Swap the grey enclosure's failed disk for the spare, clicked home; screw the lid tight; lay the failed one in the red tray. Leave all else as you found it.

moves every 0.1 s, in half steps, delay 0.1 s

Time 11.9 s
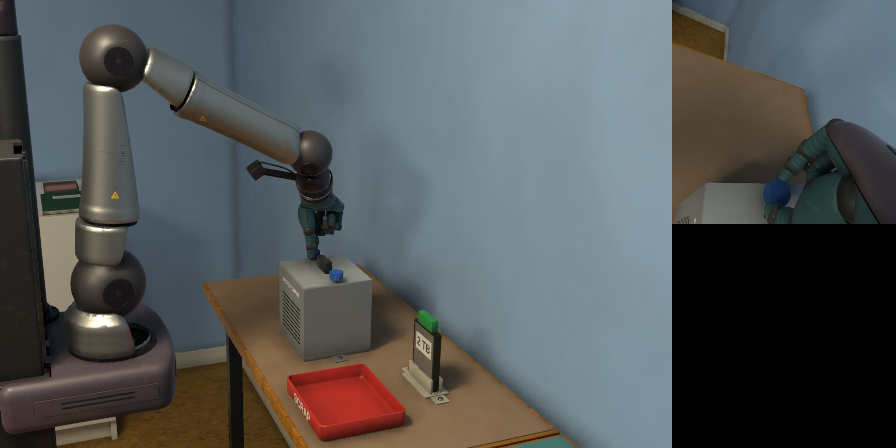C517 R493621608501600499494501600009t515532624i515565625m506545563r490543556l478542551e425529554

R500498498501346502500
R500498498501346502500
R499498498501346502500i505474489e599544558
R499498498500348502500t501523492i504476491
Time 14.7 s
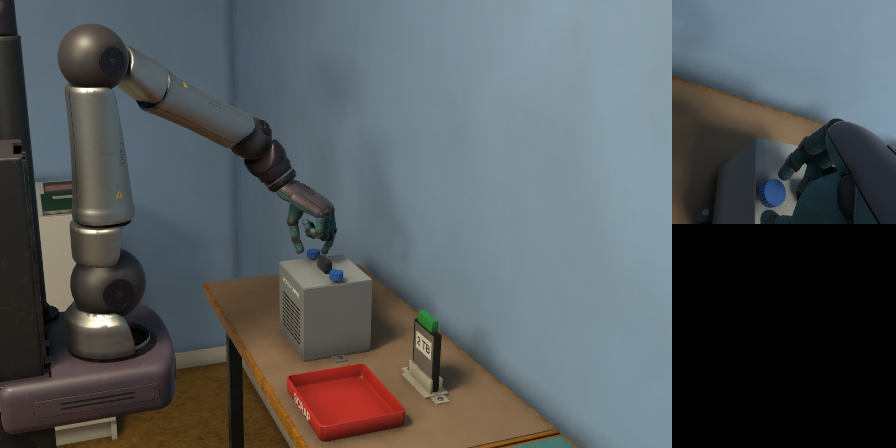C517 R493620608499600501597501474018t515524624i515570625m507544574r490540566l479539560e417528550

R502500499498652500500
R500504498498654500500
R499506498498654501500
R497508497500654502500
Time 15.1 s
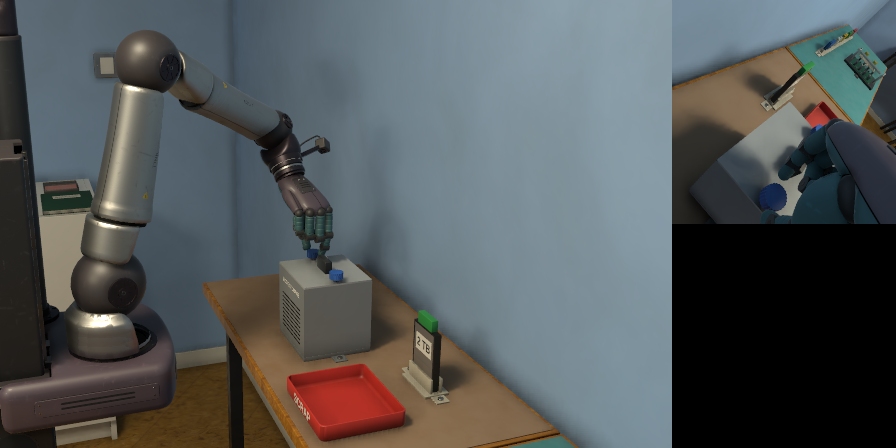C517 R494620609501600501553500415018t515524624i515570625m507544574r490540566l479539560e431530561

R497506497500640502500t500505500i500495500
R497504497500598502500
R497502497500554502500t500505500
Ri500497500
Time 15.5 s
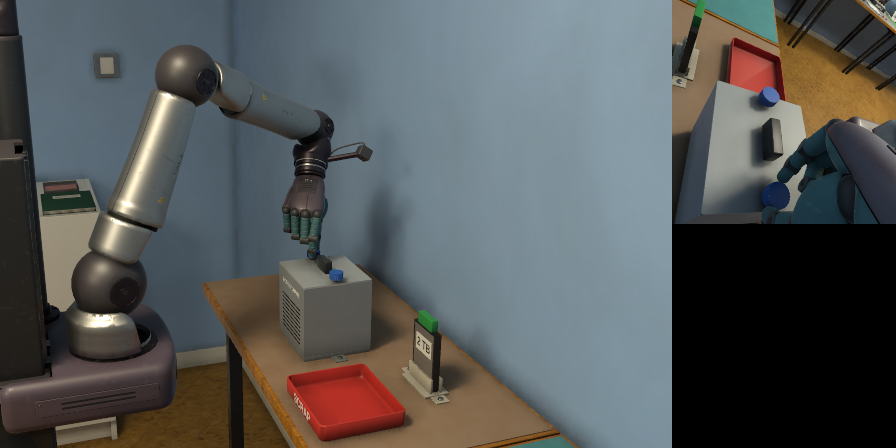C517 R493621609501600500485500401013t515527625i515566625m507544574r490540566l479539560e443537572

R499500498t501509498i502492498m500500499r500500499l500500499
Rt502519494i503482494m500500497r500500497l500500497
Rt503528489i505474489l501500497
Rm500500497r500500497
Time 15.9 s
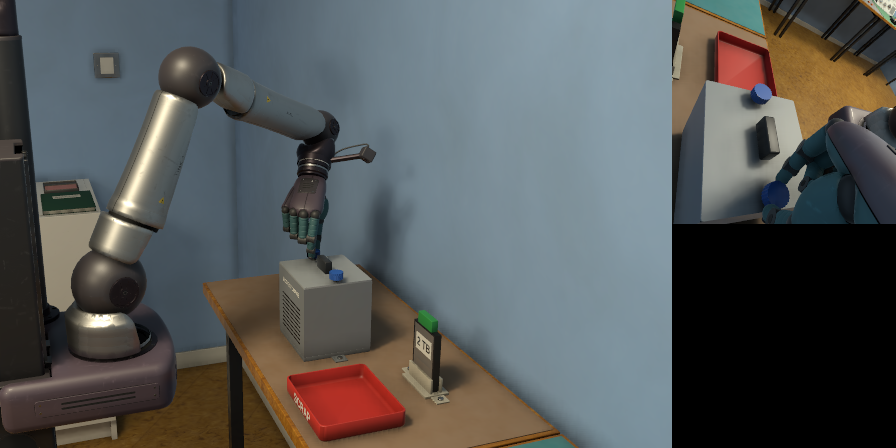C517 R493621609500600500480500402010t515529624i516564625m507544572r490540564l479539558e444537573

R501498496500498500500t503526490m500500497r500500497l501501497
R501496494500464500500t508521493i491482492m500500497
R501496494500418500500t513517495i488486494m500500497r500500497
R499496496502376499500t516515496i490488495m500500497r500501497l500500498
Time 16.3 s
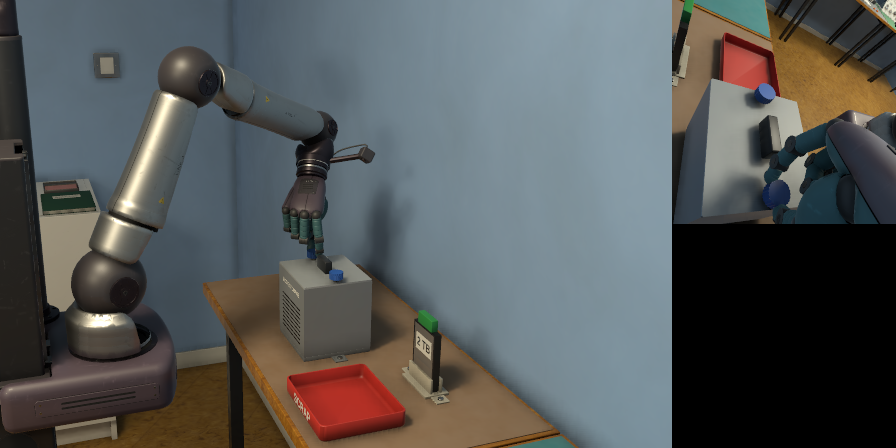C517 R494621609500600500488500401006t508531623i524560624m507544569r490540561l479540555e444537573

R495496497500354500500t514517495i498488496m500500497l500500498
R496498499500346498500t506516496i501490497m500500497r500501497l500500498
R500498500499344498500t500515496m500500497l500501498
R500498498499346498500t497513496r500501498
